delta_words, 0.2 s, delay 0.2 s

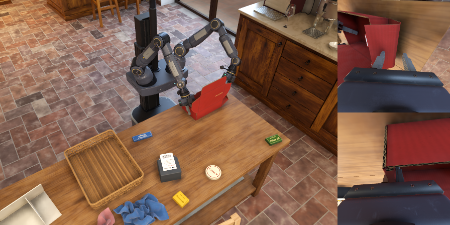R 152 1335 1335, 30 85 -42, 81 0 58, 9. L 406 1289 1536, -38 80 -46, 66 59 47, 49. Base. Camera 2112, 0 71 71, 100 0 0

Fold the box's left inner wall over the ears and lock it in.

R right 2 down 1 away 2 ccw 1 tipright 1 close 5 L left 32 up 15 near 34 tipnear 5 ccw 9 tipright 17 open 11 B500500500
